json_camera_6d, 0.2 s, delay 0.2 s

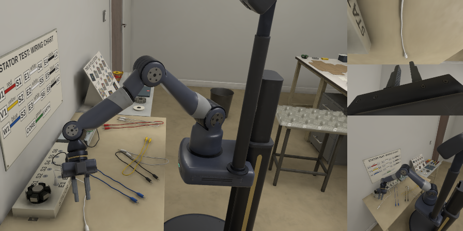R -304 273 1042, 17 97 -19, 88 -7 47, 26. Base. Camera 794, 7 -90 -42
{"arm": {"position": [-0.304, 0.273, 1.042], "rotation": [-0.439, 0.244, 0.864, 0.881, -0.069, 0.468], "gripper": 0.026}, "base": [0.000, 0.000, 0.000]}

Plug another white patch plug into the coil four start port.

{"arm": {"position": [-0.303, 0.302, 1.049], "rotation": [-0.340, 0.345, 0.875, 0.909, -0.119, 0.400], "gripper": 0.026}, "base": [0.000, 0.000, 0.000]}
